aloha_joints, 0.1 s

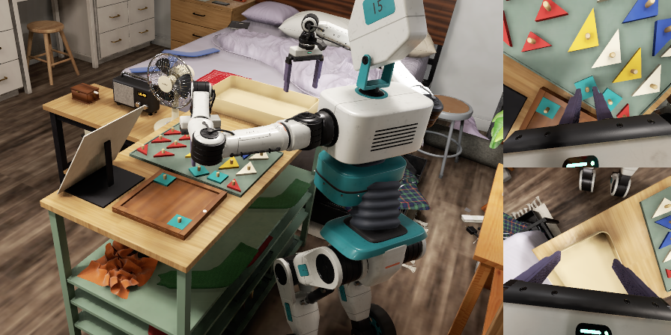R joints 107 11 -86 60 -79 104 -129, 544 -70 962, 0 0 -100, 0 100 0, 128. L joints 82 94 -75 116 -87 96 10, 332 456 832, 0 0 -100, -21 -98 0, 27. Torso joints 230. Base. Camera -965 1003 1687, 74 -43 -52, -46 -89 8
[1.424, 1.639, -1.311, 2.027, -1.512, 1.669, 0.178, 0.21, 1.861, 0.196, -1.507, 1.047, -1.380, 1.814, -2.257, 1.00, 0.230, 0.000, 0.000, 0.000]

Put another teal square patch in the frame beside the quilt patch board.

[1.406, 1.647, -1.325, 2.034, -1.523, 1.638, 0.175, 0.21, 1.861, 0.195, -1.507, 1.046, -1.380, 1.814, -2.258, 1.00, 0.230, 0.000, 0.000, 0.000]
